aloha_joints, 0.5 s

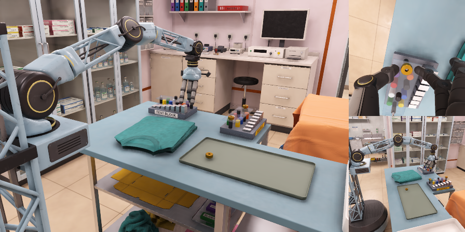R joints -5 70 -30 41 28 76 153, 977 -77 99, -3 -1 -100, -98 -21 4, 36, tips 0 -31 176, 30 107 170, 0 29 178, -30 107 169. Torso joints 505. Base. Camera -392 -756 537, 81 47 -34, 50 -86 0
[-0.092, 1.218, -0.531, 0.712, 0.492, 1.329, 2.672, 0.24, 0.000, -0.031, 0.176, 0.030, 0.107, 0.170, 0.000, 0.029, 0.178, -0.030, 0.107, 0.169, 0.505, 0.000, 0.000, 0.000]

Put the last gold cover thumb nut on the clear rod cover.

[-0.105, 1.113, -0.518, 0.864, 0.450, 1.277, 2.464, 0.25, 0.000, -0.031, 0.176, 0.030, 0.125, 0.157, 0.000, 0.030, 0.178, -0.030, 0.124, 0.157, 0.505, 0.000, 0.000, 0.000]
